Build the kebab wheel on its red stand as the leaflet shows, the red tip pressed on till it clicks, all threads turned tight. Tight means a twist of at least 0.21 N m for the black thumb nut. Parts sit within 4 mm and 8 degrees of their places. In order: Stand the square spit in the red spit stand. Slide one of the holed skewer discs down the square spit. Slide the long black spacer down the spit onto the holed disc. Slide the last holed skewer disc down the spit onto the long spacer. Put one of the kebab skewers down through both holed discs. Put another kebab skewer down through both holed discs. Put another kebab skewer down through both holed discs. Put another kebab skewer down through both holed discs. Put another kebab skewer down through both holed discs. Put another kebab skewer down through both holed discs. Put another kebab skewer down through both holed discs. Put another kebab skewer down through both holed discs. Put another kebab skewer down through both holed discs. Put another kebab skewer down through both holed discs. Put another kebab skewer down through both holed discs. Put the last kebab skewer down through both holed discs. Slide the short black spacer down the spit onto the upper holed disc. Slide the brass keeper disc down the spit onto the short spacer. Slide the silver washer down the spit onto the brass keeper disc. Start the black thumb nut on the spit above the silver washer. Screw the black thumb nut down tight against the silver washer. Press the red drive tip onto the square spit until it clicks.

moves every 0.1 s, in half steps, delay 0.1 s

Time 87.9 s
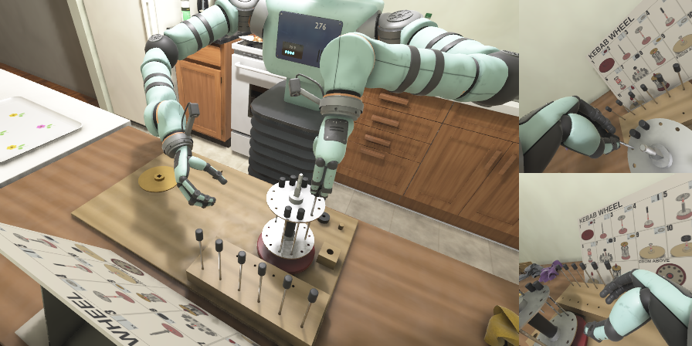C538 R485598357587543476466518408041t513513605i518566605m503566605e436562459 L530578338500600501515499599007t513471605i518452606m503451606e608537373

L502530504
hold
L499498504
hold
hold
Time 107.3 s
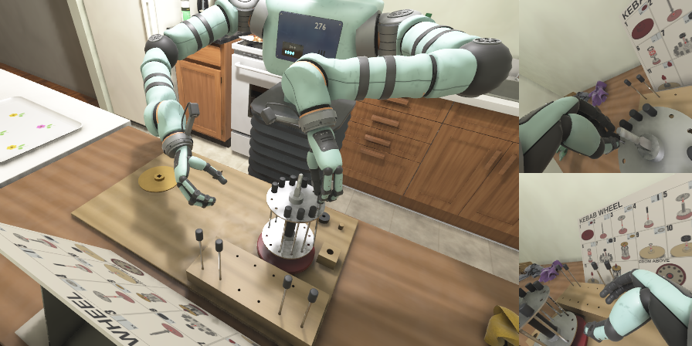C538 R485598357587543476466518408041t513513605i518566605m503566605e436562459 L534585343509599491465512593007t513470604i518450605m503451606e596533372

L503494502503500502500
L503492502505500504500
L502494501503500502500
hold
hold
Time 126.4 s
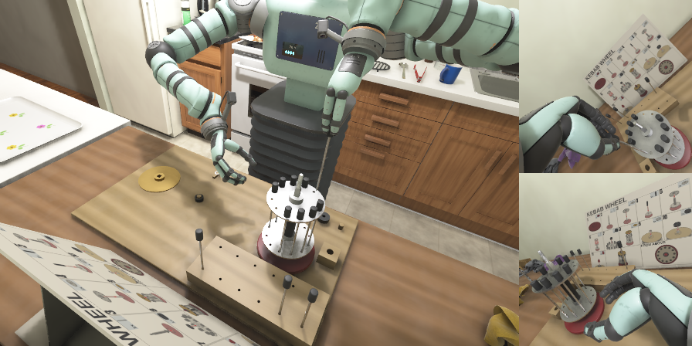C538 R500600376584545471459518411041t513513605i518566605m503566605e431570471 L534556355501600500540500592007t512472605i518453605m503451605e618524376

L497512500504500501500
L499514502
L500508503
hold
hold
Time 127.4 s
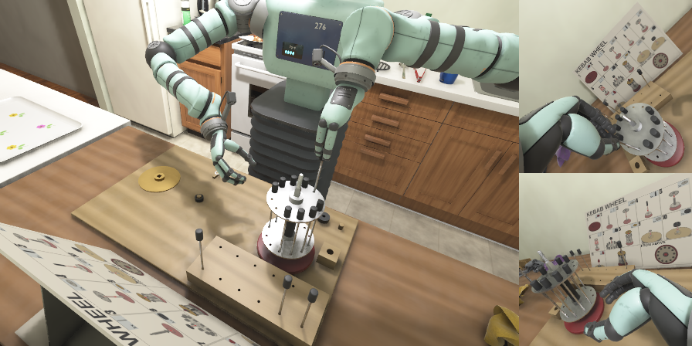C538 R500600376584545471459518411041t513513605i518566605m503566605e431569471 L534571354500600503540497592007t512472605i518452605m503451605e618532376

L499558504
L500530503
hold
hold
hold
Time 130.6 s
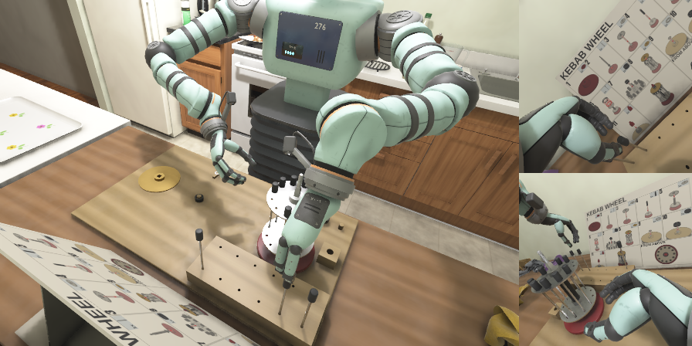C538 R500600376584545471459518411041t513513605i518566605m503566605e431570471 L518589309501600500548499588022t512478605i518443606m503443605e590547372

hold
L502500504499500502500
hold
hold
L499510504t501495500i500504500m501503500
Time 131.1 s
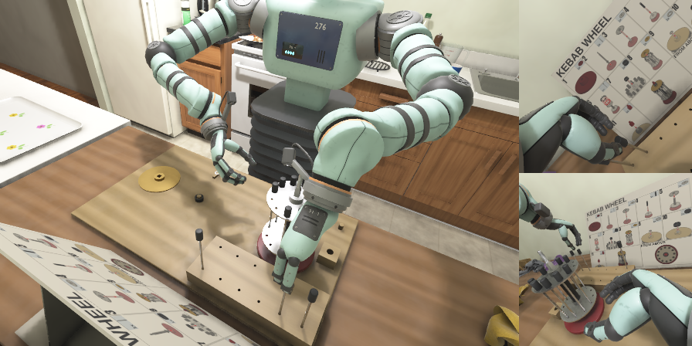C538 R500600376584545471459518411041t513513605i518566605m503566605e431570471 L518592308500600499548501588022t512478605i518443606m503443605e589549373

L499520504t501493500i500506500m501505500
L499520504i500506500m500505500
L502514504t500494500i500506500m500505500
Lt500495500i500506500m500505500
Lt500495500i500507500m500506500
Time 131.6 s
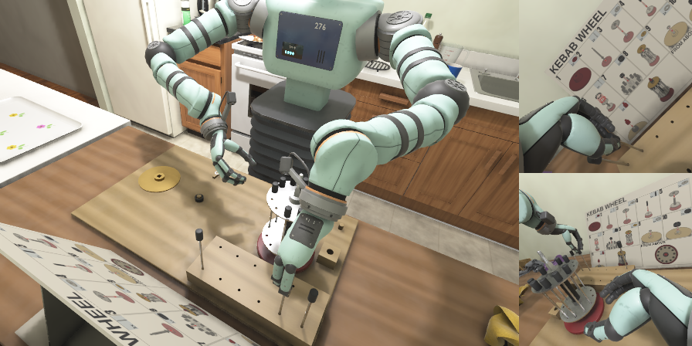C538 R500600376584545471459518411041t513513605i518566605m503566605e431570471 L518597308500600499548500588009t513471605i518450606m503449606e589551373

L500498503t500498499i500503499m500501499
L500498503t500496498
Lt500495498m500501499
L500492503
L500474503
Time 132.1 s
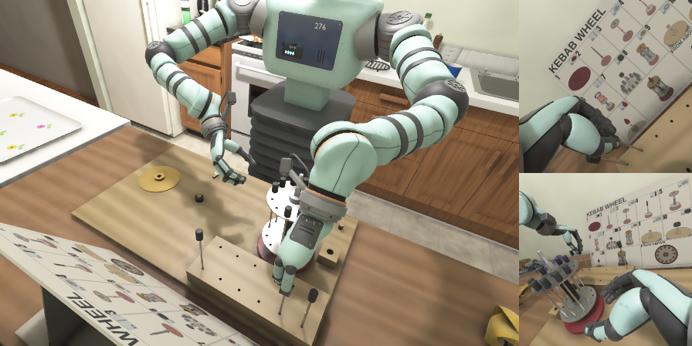C538 R500600376584545471459518411041t513513605i518566605m503566605e431570471 L518597308500600499548500588006t513470605i518453606m503450606e589551373

L500450503
L502426504
L501408506
L499400512
L499400522
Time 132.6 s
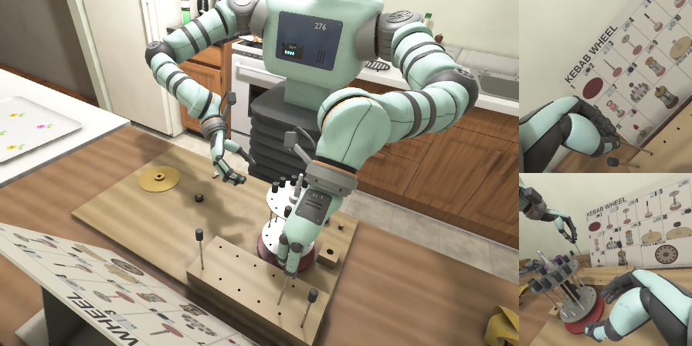C538 R500600376584545471459518411041t513513605i518566605m503566605e431570471 L518582308500600499548501588006t513470605i518452606m503450606e590545372

L497406540e507452498
L495416559e516454499
L495432576
L493448590
L489458594503500500500
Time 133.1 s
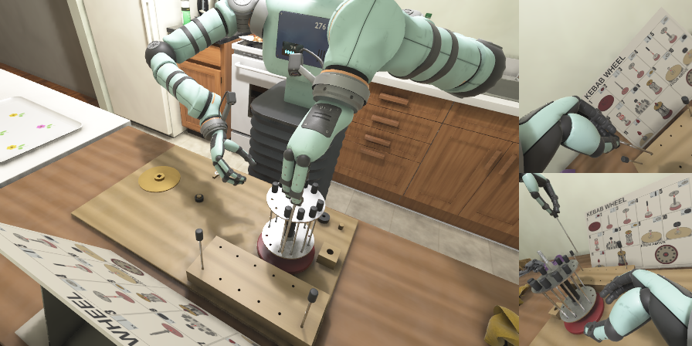C538 R500600376584545471459518411041t513513605i518566605m503566605e431569471 L517559320500600499548501588006t513470605i518452606m503450606e595533372

L490468593
L492488574
L494510548
L498516523
L501510508
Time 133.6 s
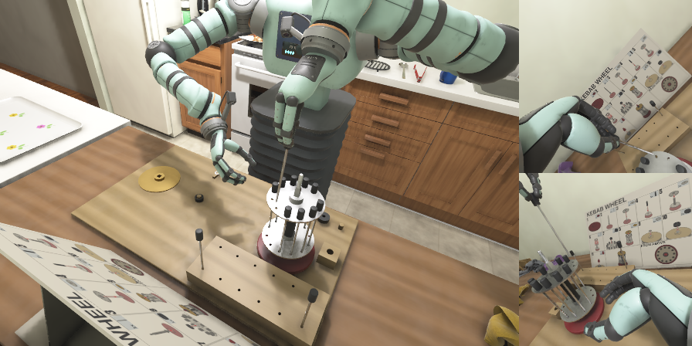C538 R500600376584545471459518411041t513513605i518566605m503566605e431569471 L515554341500600499548501588006t513470605i518452606m503450606e598528372

L500504503
hold
hold
L502496504
hold
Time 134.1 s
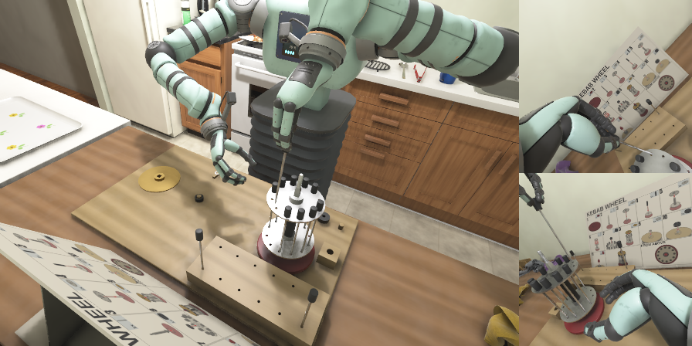C538 R500600376584545471459518411041t513513605i518566605m503566605e431569471 L514556342500600500548500588006t513470605i518452606m503450606e598529372

L500500503494500498500
L498506503491500496500
L499512504
L499514504
L500510503
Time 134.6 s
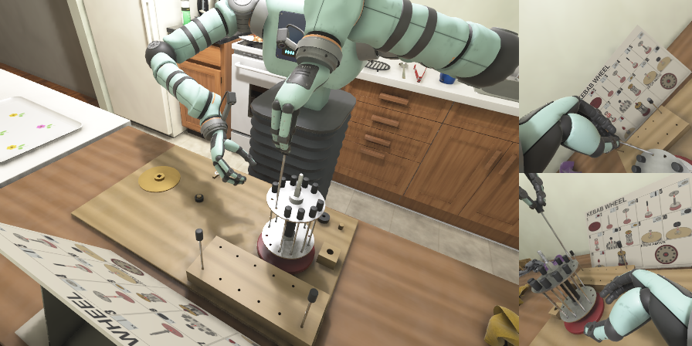C538 R500600376584545471459518411041t513513605i518566605m503566605e431569471 L514558342502600496548503588006t513470605i518452606m503450606e598529372

hold
hold
hold
L502526501
L502558501
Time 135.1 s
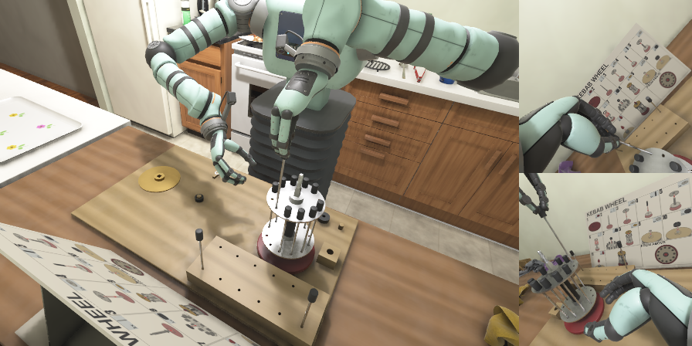C538 R500600376584545471459518411041t513513605i518566605m503566605e431569471 L514560342502600496548503588006t513470605i518452606m503450606e598530372

L502580501
L500586503
L500578503499500502500
L500560503
L500530503
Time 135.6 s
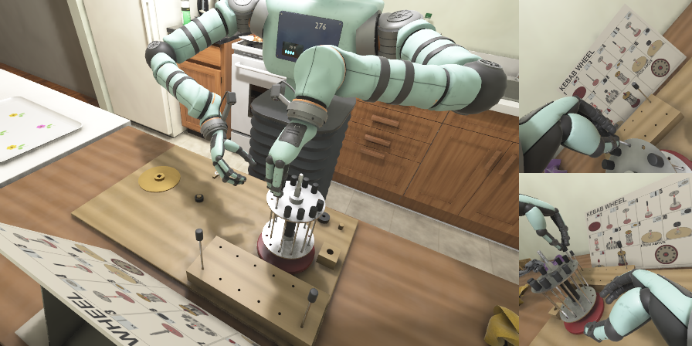C538 R500600376584545471459518411041t513513605i518566605m503566605e431569471 L514582341501600496548503588006t513470605i518452606m503450606e600541372

L502508504
hold
L500496503
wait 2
L500494503
L500492503503500500500
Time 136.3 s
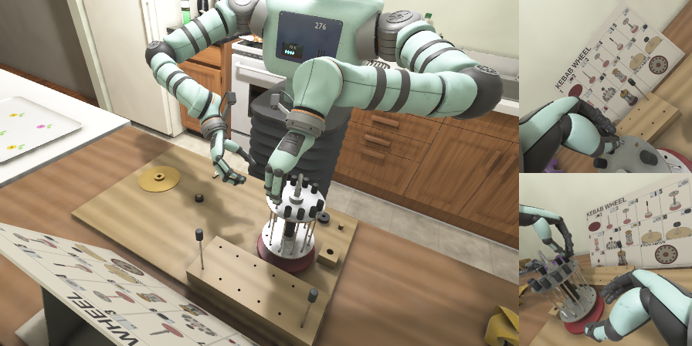C538 R500600376584545471459518411041t513513605i518566605m503566605e431569471 L514585342501600496548503588006t513470605i518452606m503450606e600544372

hold
L500496503500500500500
hold
hold
L500500503498500499500
L499504504494500498500
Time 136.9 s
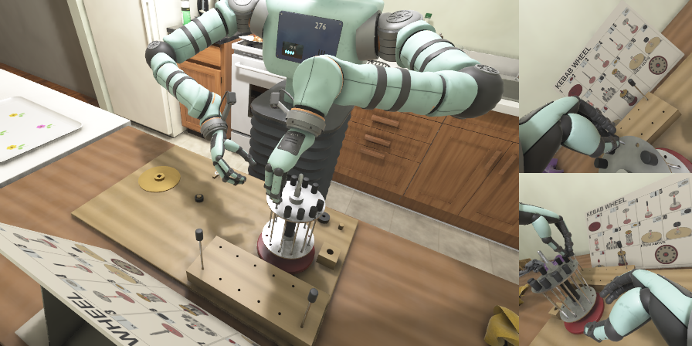C538 R500600376584545471459518411041t513513605i518566605m503566605e431569471 L514584342501600497548502588006t513470605i518452606m503450606e600544372

L500514503
L500524503
L500516503
L502504501
hold
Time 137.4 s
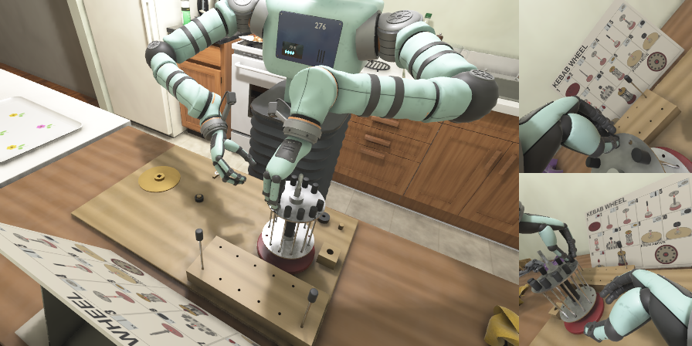C538 R500600376584545471459518411041t513513605i518566605m503566605e431569471 L514589342502600494548504587006t513470605i518452606m503450606e599546372

hold
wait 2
Lt500499500i500501500
L500498503t499500500i500501500m500501500
Lt500501500i500499500m500499500
Lt500501500i500498500m500498500
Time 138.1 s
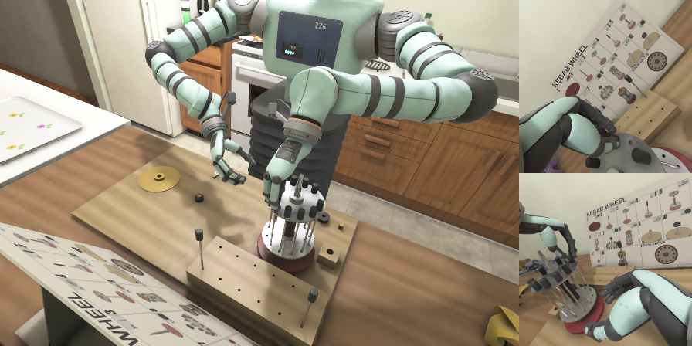C538 R500600376584545471459518411041t513513605i518566605m503566605e431569471 L514589342502600494548504587007t513470605i518452606m503450606e599546372

Lt500502500i500497500m500497500
L502496501t500503500i500496500m500497500
L502484501t500507500i500492500m500494500
L496472499500502500500m500496500
L470470490502510501500i500496500
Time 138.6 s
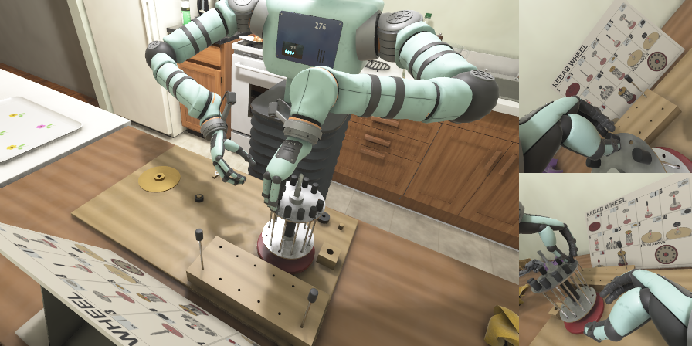C538 R500600376584545471459518411041t513513605i518566605m503566605e431569471 L514588342502600494548504587015t513474605i518447606m503445606e599546372

L441474478504518501500m500500499
L417486467504524501500
L405502463503528502500
L400510463503530502500
L408512463503528502500
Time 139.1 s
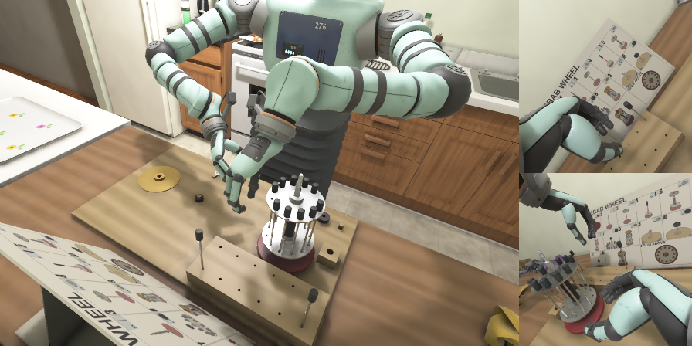C538 R500600376584545471459518411041t513513605i518566605m503566605e431569471 L497584335501600498563501578022t513478605i518443606m503443605e584545373

L432522474500522503500
L458530486499514502500
L482526494
L497518500
L503510502499500502500
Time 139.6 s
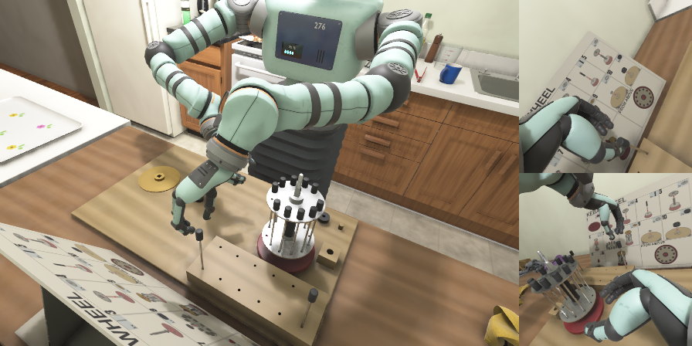C538 R500600376584545471459518411041t513513605i518566605m503566605e431569471 L480591328501600500575499566022t513478605i518443606m503443605e563548379

hold
hold
L503496502
L503498502t500496500i500504500m500503500
L503508502t500493500i500506500m500505500
L504518505i500507499
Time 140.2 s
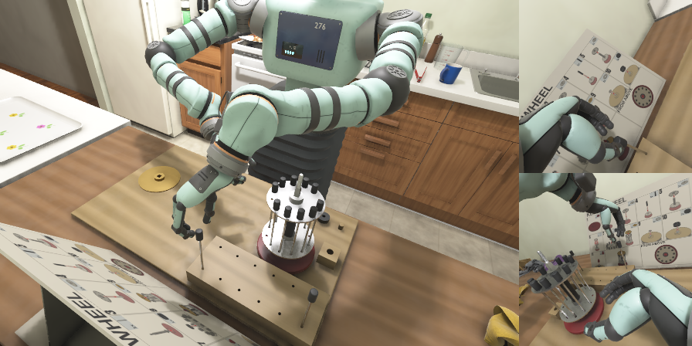C538 R500600376584545471459518411041t513513605i518566605m503566605e431569471 L481592328500600500575500566021t513478605i518444606m503444605e564549379

L502518504t500494499i499507499m500505500
L503514502t500494500i499506500m500505500
L502506504t500495500i500504500m500505500
Lt500501500i500505500m501500500
Lt500496498i500502499m501502499
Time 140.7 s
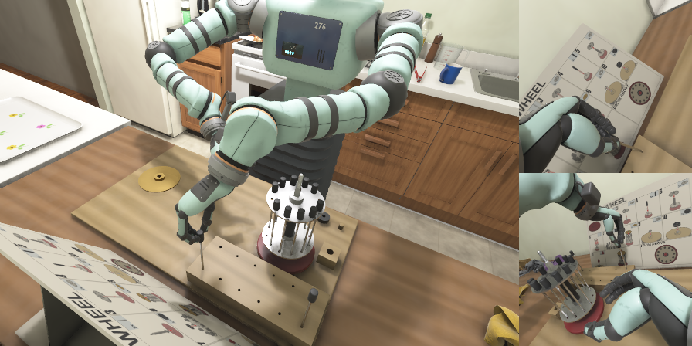C538 R500600376584545471459518411041t513513605i518566605m503566605e431569471 L481597329500600500575500566006t513470605i518453606m503450606e563551380

Lt500495498
Lt500494498m500503499
L503494502t500495499
L503472502
L503448502
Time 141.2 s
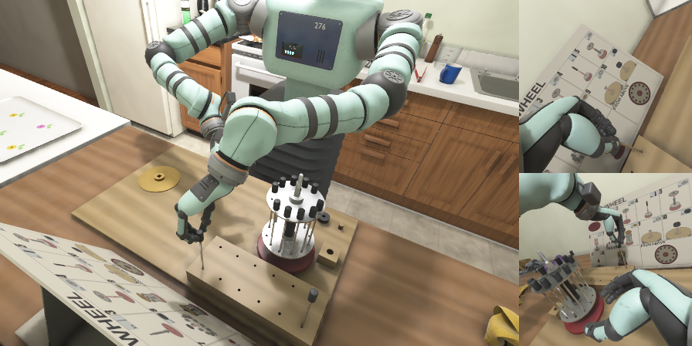C538 R500600376584545471459518411041t513513605i518566605m503566605e431569471 L481597329500600500575500566005t513470604i518455605m504450606e564551380

L503424502
L505406504
L511394506500502500500e505448494
L524392505500506500500e517444490
L544398505500510500500
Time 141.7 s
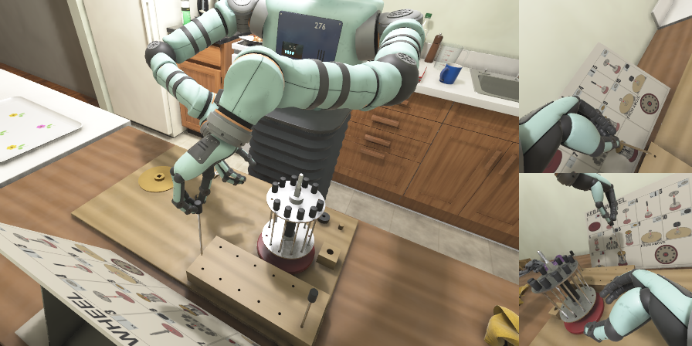C538 R500600376584545471459518411041t513513605i518566605m503566605e431569471 L482576329500600500576500566005t513469605i518454605m503450606e565541378

L565410507500514500500
L584426508502520501500
L597440511500524500500
L604454518501526498500
L606468529501526498500
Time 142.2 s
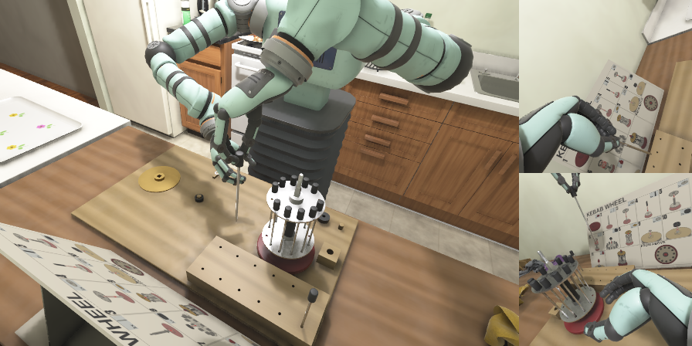C538 R500600376584545471459518411041t513513605i518566605m503566605e431569471 L500554330499600499585501553005t513469605i518454605m503450606e583533372

L602480544501528498500
L598492556501528498500
L593502563503528500500
L587510563503528500500
L564522551501520498500
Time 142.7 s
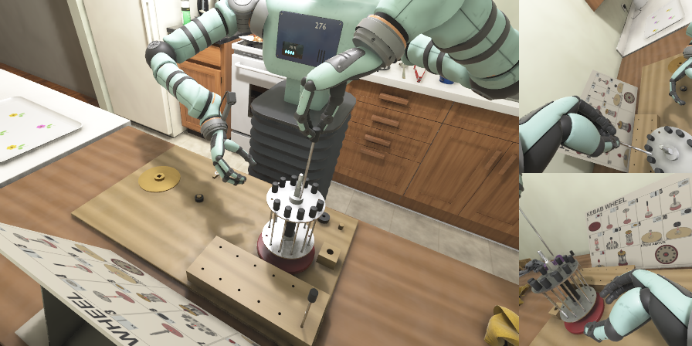C538 R500600376584545471459518411041t513513605i518566605m503566605e431569471 L527550342499600498595501530005t513469605i518454605m503450606e612534374

L539532532501512498500
L516526515
L502514507503502500500
hold
L500500503
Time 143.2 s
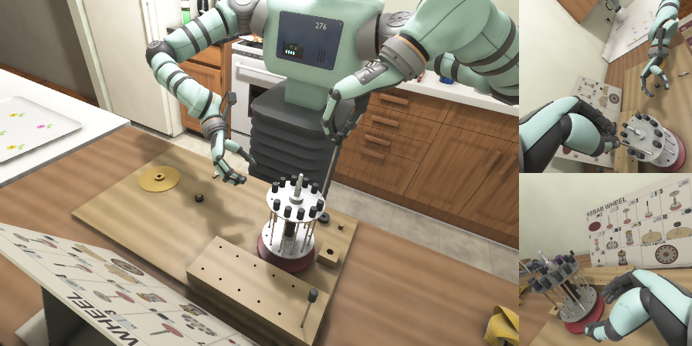C538 R500600376584545471459518411041t513513605i518566605m503566605e431569471 L537556349499600499598501520005t513469605i518454605m503450606e623538377

hold
hold
L500496503
hold
L498498506498500499500
